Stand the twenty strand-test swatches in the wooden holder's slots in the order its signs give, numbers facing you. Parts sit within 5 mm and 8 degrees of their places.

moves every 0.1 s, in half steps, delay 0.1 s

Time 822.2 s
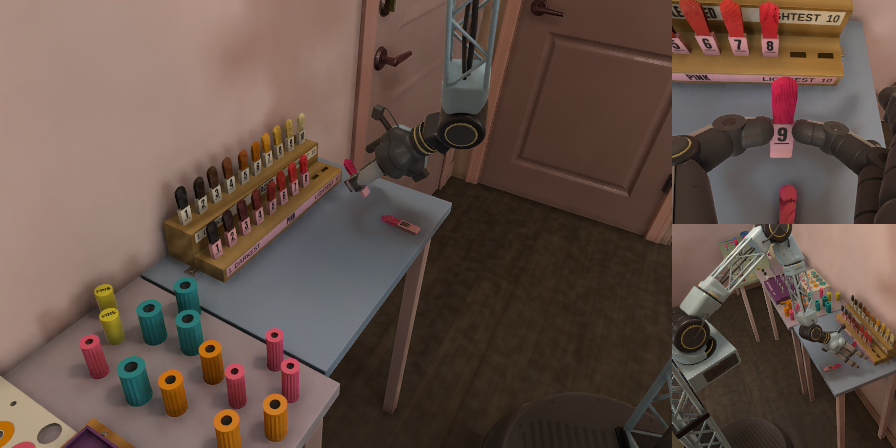C537 R517640486437566541554499584015t500479658i530595676m500517660r470594677e548486417

R449500554523498535500
R450506551523498535500
R452510547523498535500e476602518
R459512540521498536500e481606522
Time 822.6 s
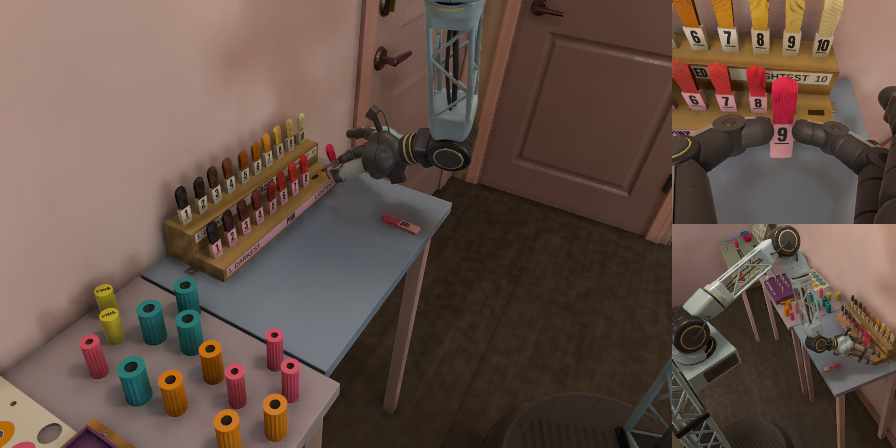C537 R505640497423541548552498585015t500479658i530595676m500517660r470594677e543505421

R465512534521498536500e485604521
R472512527522500534500
R479512519519500530500
R486508511514500522500
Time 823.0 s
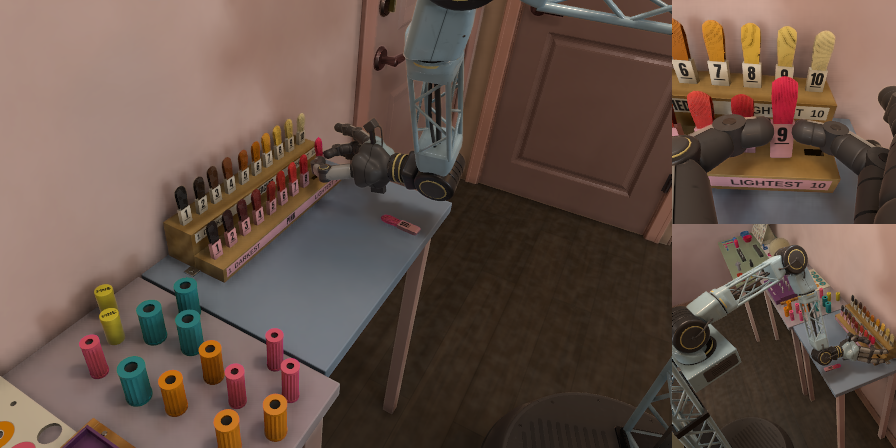C537 R499641503415514551552498586015t500479658i530595676m500517660r470594677e541524425

R493506507507500515500
R497502502503500508500
hold
hold
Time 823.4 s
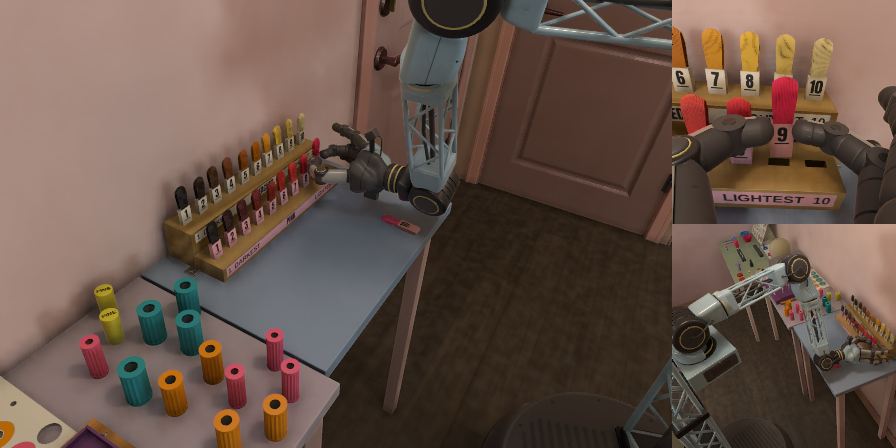C537 R498641504415507552552498586015t500479658i530595676m500517660r470594677e541529426

R499508498501504502500
R496514498501508502500
R496518498
R498514501
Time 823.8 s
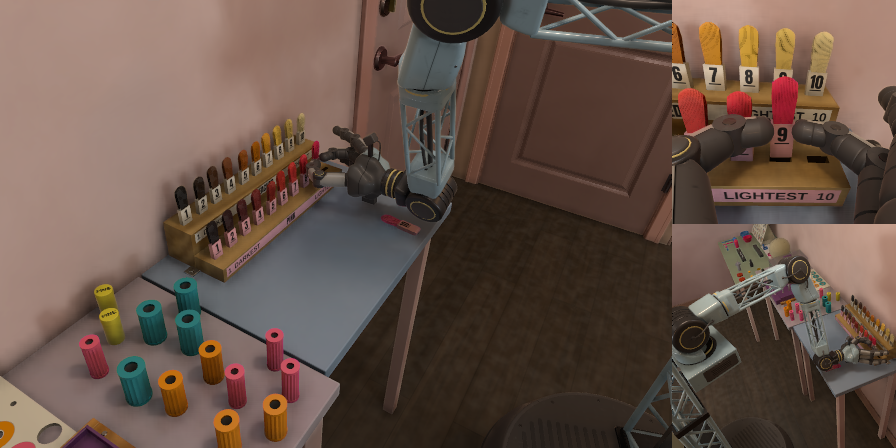C537 R497644503416506555555498584015t500479658i530595676m500517660r470594677e541531426

R503516501
R502516499
R500514500
R500510500
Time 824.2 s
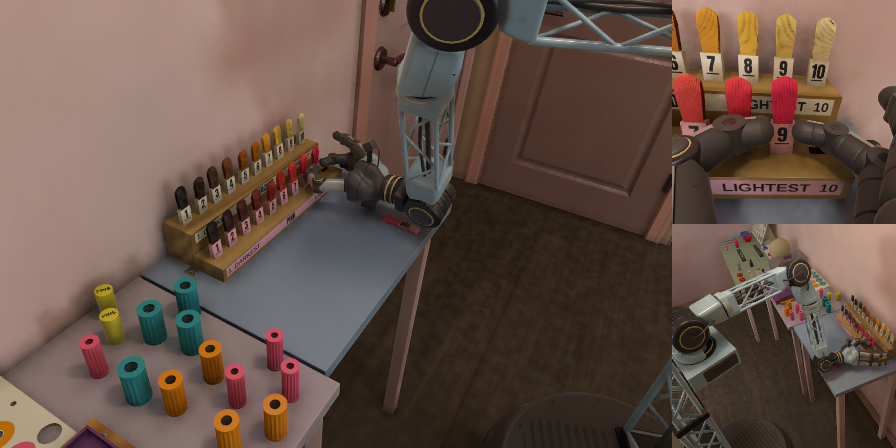C537 R498647503416506555555498584015t500479658i530595676m500517660r470594677e541534427

R500506500
hold
hold
Rt500503499m500496498
R503502501499498498500t500499500m500499500
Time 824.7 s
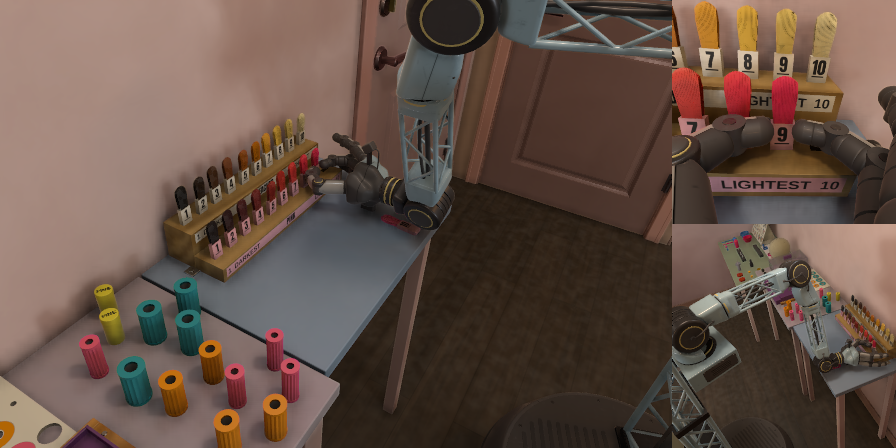C537 R497648503416506555555498584015t500479658i530595676m500517660r470594677e541535427

Rm500501500e498502494
hold
Rt500498500i500502499m500502500r500502499
Rt500496500i500515492m500505500r500516491
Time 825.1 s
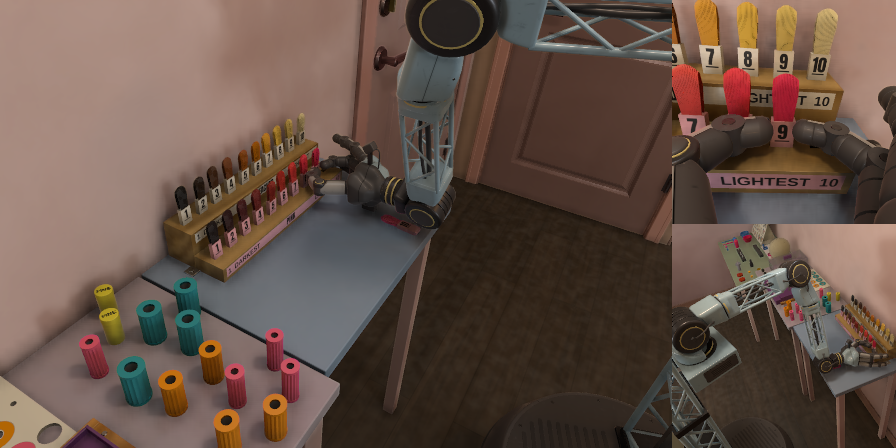C537 R498648503416507554554498584017t500478658i530595676m500518660r470595677e541535426

R500498500t500497500i500520489r500519489
R502498499i500519488r500519488
R507498496i500515489r500515489
R513498491498500497500i500510492r500512491
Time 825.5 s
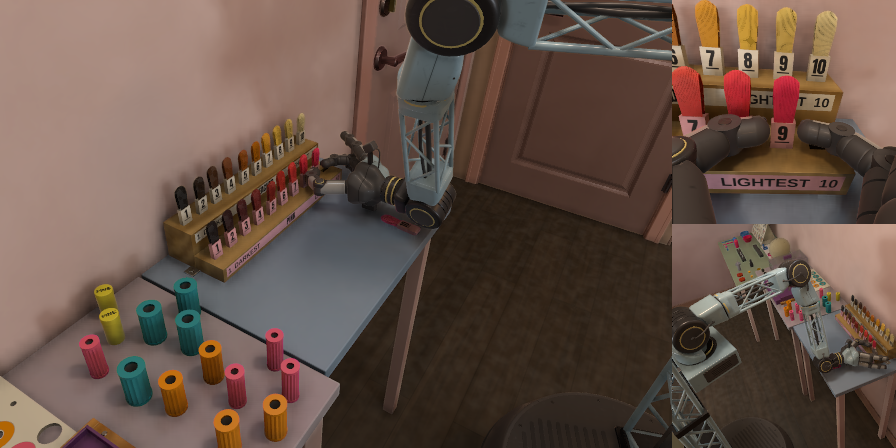C537 R498648503416507554554498584024t500475658i530617663m500522661r470616664e541535426

R524496485494500490500i500507494
R536492479489500483500r500504497
R550488470484500475500t500501500r500501499
R557484466481500470500i500501499e501408476
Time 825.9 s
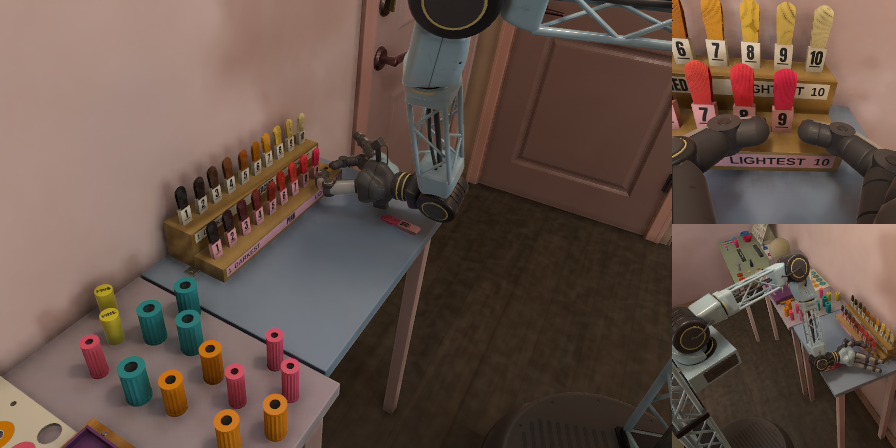C537 R504647500417517553554498584024t500475658i530624658m500522661r470624657e540529425

R561484461479502468500e505404475
R562488460478502466500r500502498e510404479
R563492457477502465500e516406485
R563494457477500465500e519408485
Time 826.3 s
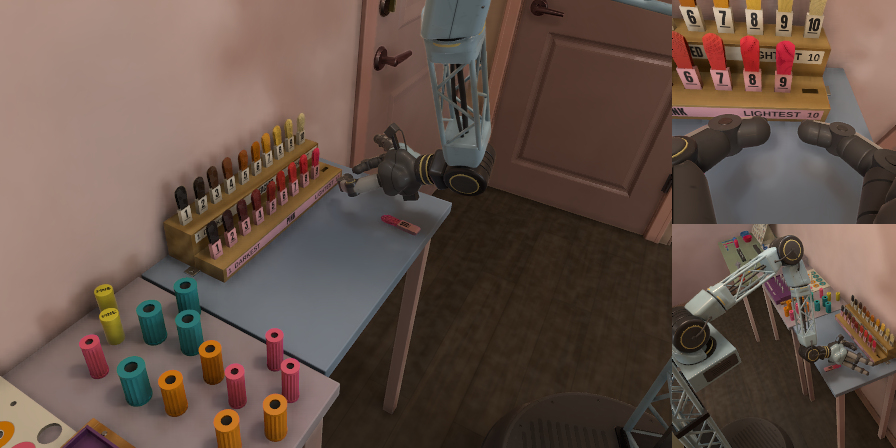C537 R519644490426547548554499584023t500476658i530624657m500523661r470623659e542505420

R561498458477500465500
R559502459477502465500
R556504462477502465500
R552506462477502465500e529430505
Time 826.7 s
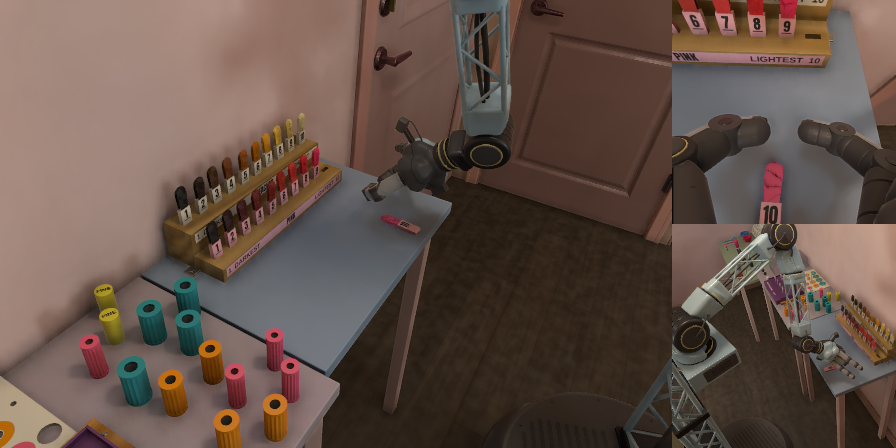C537 R532645481441571539555499584023t500476658i530624657m500523661r470623659e548488419

R543510467477502465500e530436514
R537514472477502465500e533442526
R530516476477502465500e535448539
R523516480477500465500e537454554
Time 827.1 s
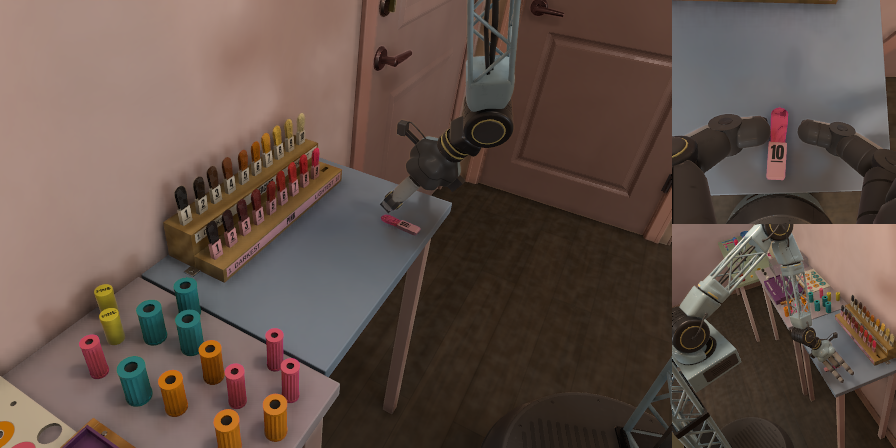C537 R541648474462588528556498583023t500476658i530624657m500523661r470623659e554476423

R512516485477500465500e543460574
R507516493477502465500e550470592
R501512497479502468500e550480601
R498510501483500473500
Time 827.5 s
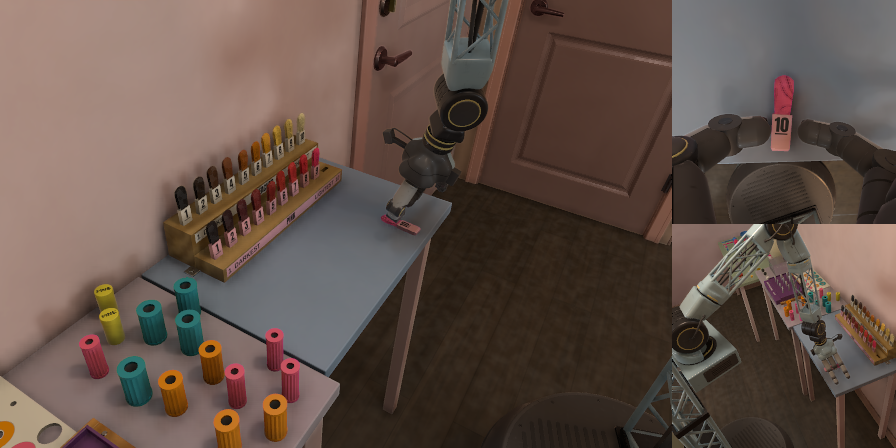C537 R544652471484598514556498583023t500476658i530624657m500523661r470623659e562470439

R495510503484500475500
R496510505483502473500e553518611
R495508503484502475500
R494506499485502481500
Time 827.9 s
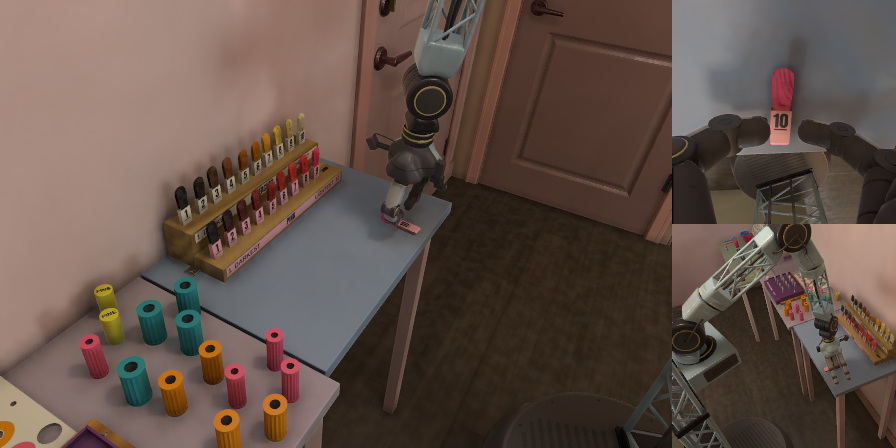C537 R543654471503600503557496582023t500476658i530624657m500523661r470623659e571473458

R497504499491500489500
hold
R498500501499500498500
hold
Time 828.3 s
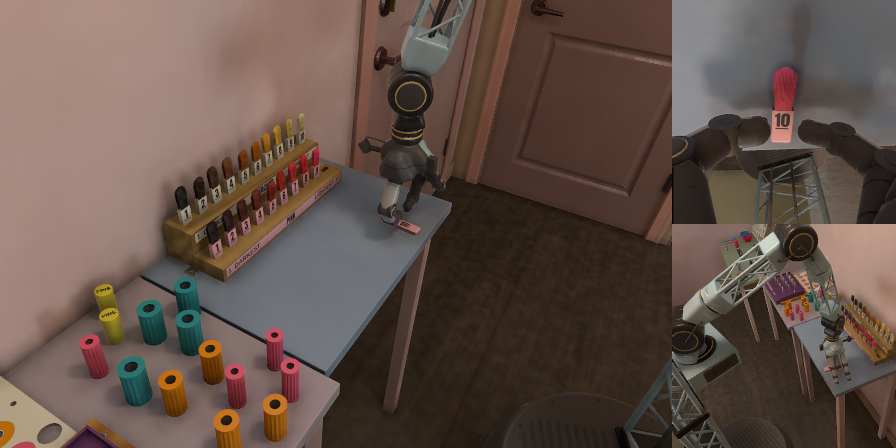C537 R543654471508600499556496582023t500476658i530624657m500523661r470623659e573475464

hold
R500510500
R499520498
R499524498
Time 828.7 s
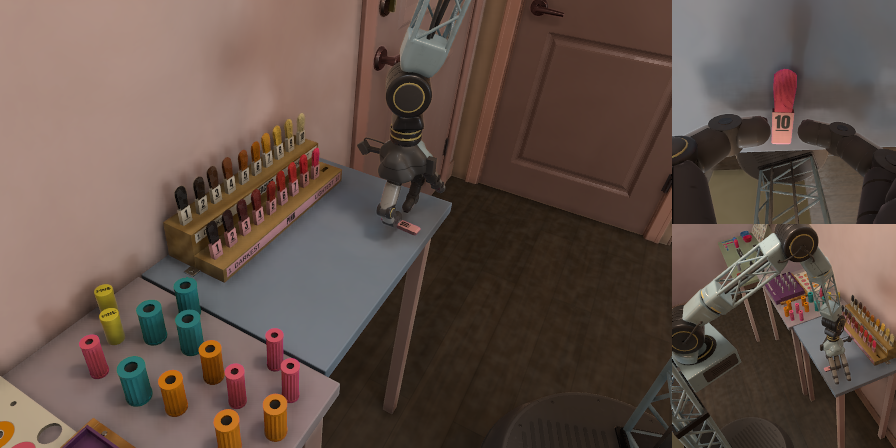C537 R543656471508600499556496582023t500476658i530624657m500523661r470623659e572477464

R502524499
R501518502
R500512500
R500506500
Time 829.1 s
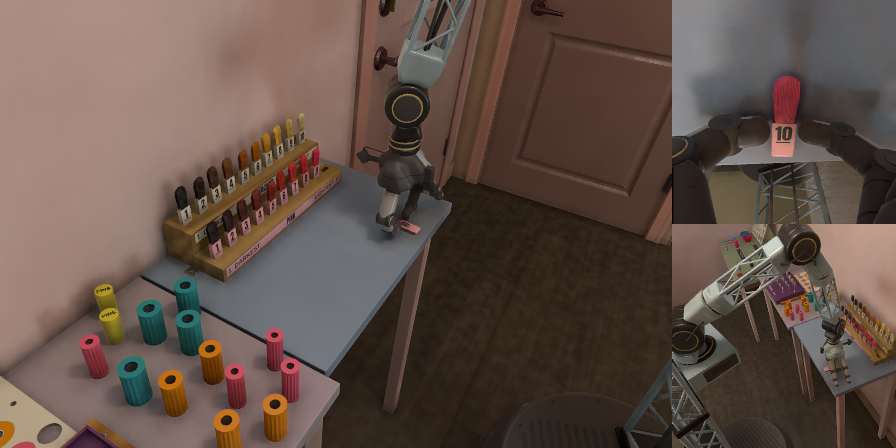C537 R543660470508600499557496582023t500476658i530624657m500523661r470623659e570480464

hold
hold
Rt500501500m500498500r500502498
R499500498502500499500t500505500m500494500
R499500498503500498500
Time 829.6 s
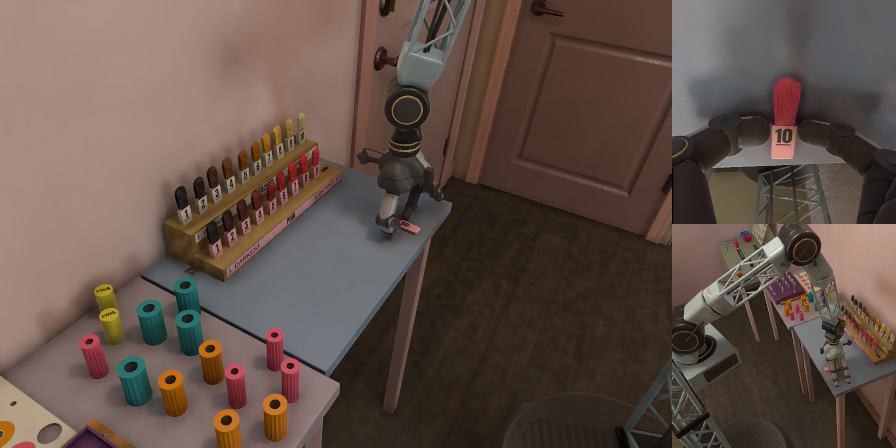C537 R543661471508600499557496582022t500476658i530624657m500522661r470622659e570480463

R499498498503500498500m500494500
R500498500503500498500t500499499m500498498
R500500500503500498500t500501499i500497503m500495497r500501499
R500500500503500498500t500501498i500493506m500496497r500498502
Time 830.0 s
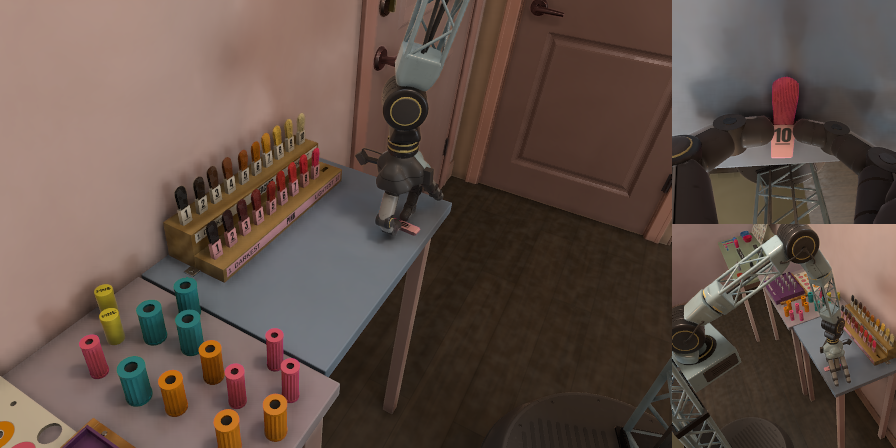C537 R543660470510599501556493582015t500479658i530624657m500517660r470622660e568480460

R500496500503500498500t500503499i500493506m500495498r500496504
R500494500t500504498i500492506m500494497r500494505
R501494497504500502500t500505498i500492506m500493497r500493505
R502490499506498510500i500492506r500493505
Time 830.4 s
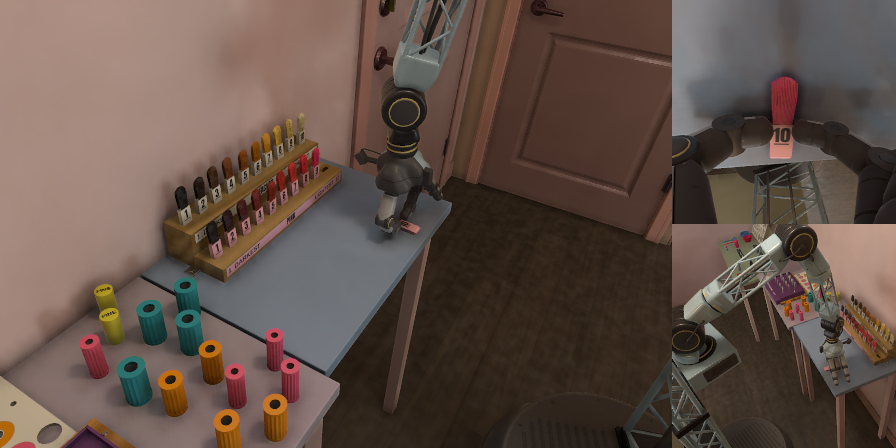C537 R543660471511599503556491582015t500478658i530616664m500517660r470617664e566479457

R501484502509498518500i500492505m500492497r500494505
R500478504513498525500i500492505r500492505
R500476507517496530500i500492505r500494504
R491468513519496533500i500492505r500498501e467482400
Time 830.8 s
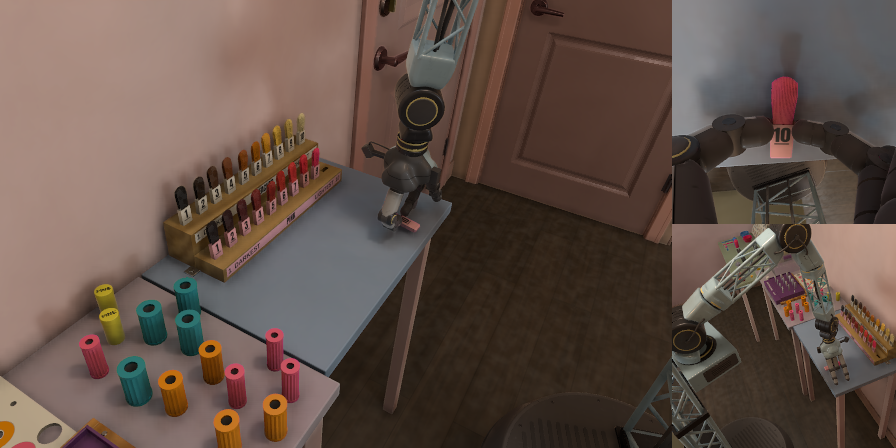C537 R543656471496599511556493582015t500479658i530606671m500517660r470606671e562473443

R488464522520496535500
R482464531521496536500
R475464535521498536500
R467466541520498535500
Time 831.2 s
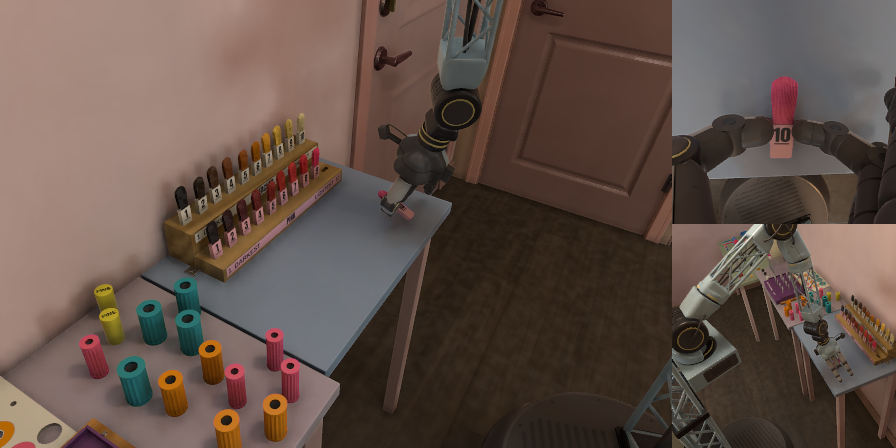C537 R539649477471593524555496583015t500479658i530600675m500517660r470603674e557473428

R463470545520498535500
R457476551522496534500e473544480
R450480551523496535500e470554486
R445486552523498535500e471564500
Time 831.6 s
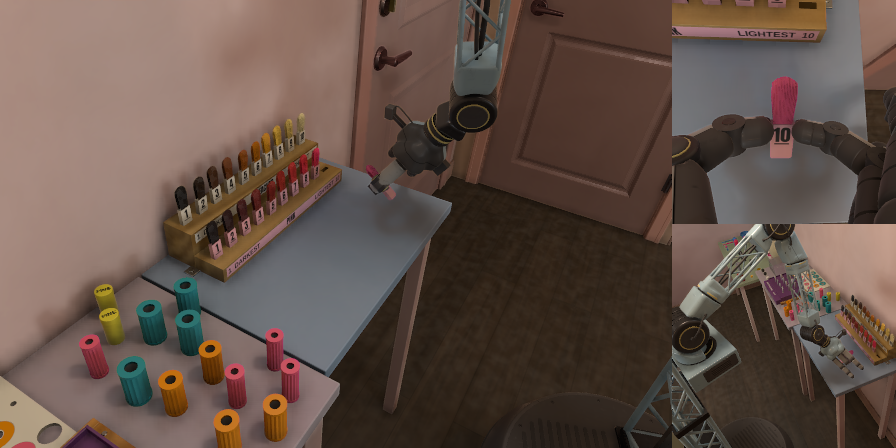C537 R530642487449578535554497584015t500479658i530599675m500517660r470603674e552480425

R448492555521498536500e472570511
R447498555521498536500e472580516
R446502553521498536500e475586523
R450506551523498535500e477592524
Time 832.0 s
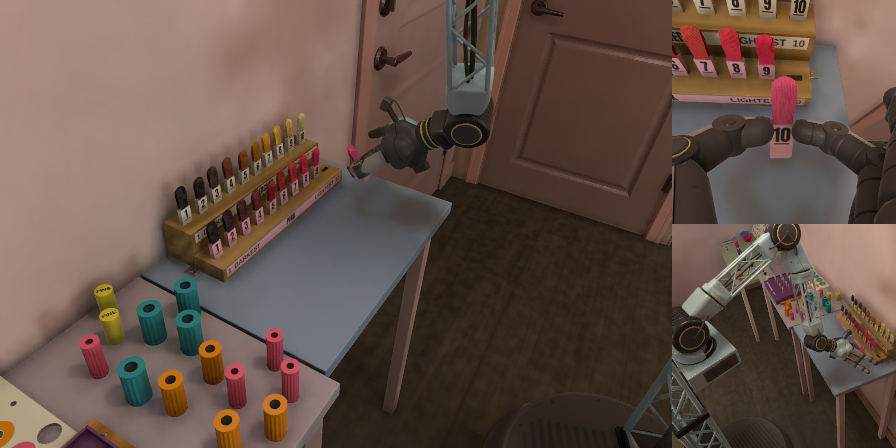C537 R518640499431557545553498585015t500479658i530599675m500517660r470603674e547495428

R453508549523498535500e481596526
R459512540521498536500e486600530
R464512533520498535500e491600530
R471512526519498533500e494598523
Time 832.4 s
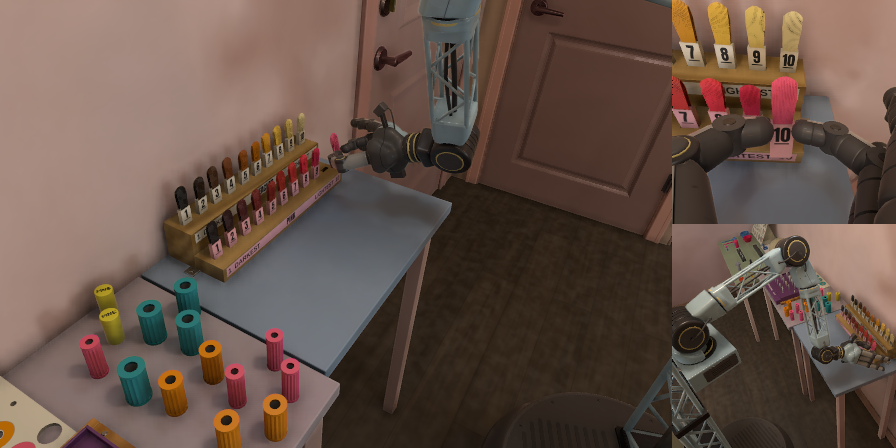C537 R508640509419530550552498585015t500479658i530599675m500517660r470603674e544515433

R476512518518498531500e498588523
R486510511514500522500
R494506509509502513500
R497504502504500507500
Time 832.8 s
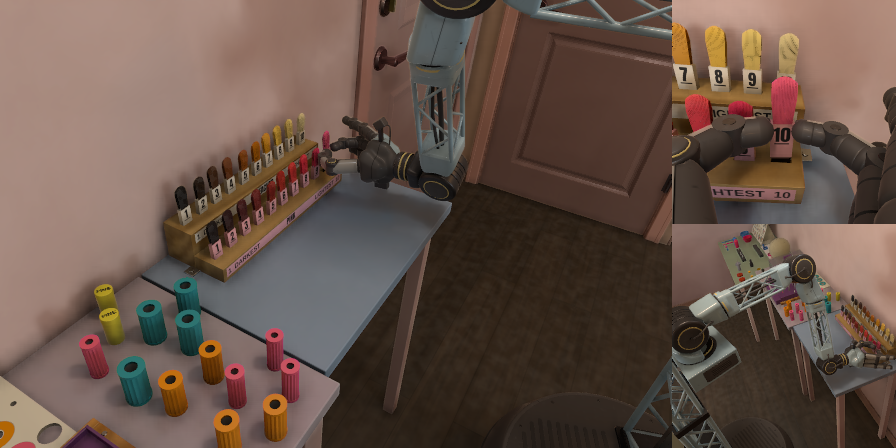C537 R503641512415509551552498586015t500479658i530599675m500517660r470603674e544528437

hold
hold
hold
R497506499498502501500
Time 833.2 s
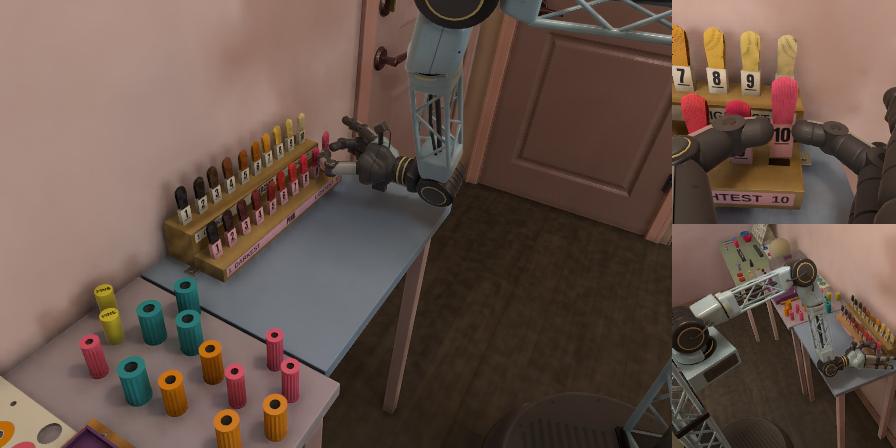C537 R503642512415507552551498586015t500479658i530599675m500517660r470603674e544529437

R497514499500504500500
R500518500500504500500
R500516500
R501514502
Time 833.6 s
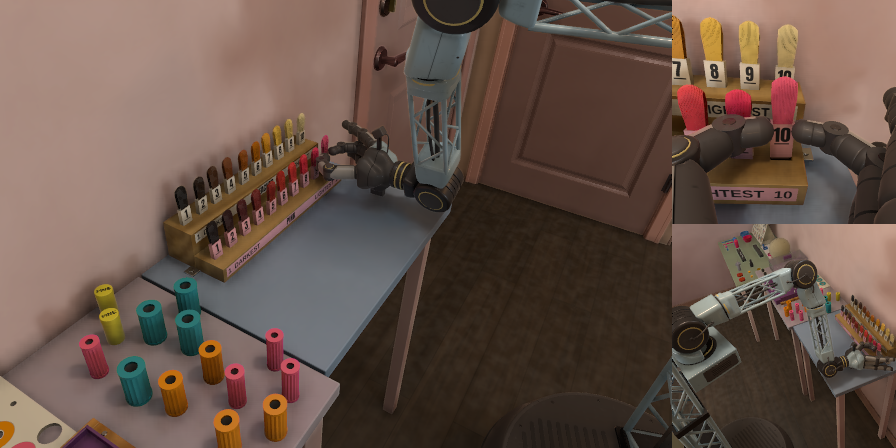C537 R503645512416507553553498585015t500479658i530599675m500517660r470603674e544532437

R500516500
R500514500
R500510500
R502506499
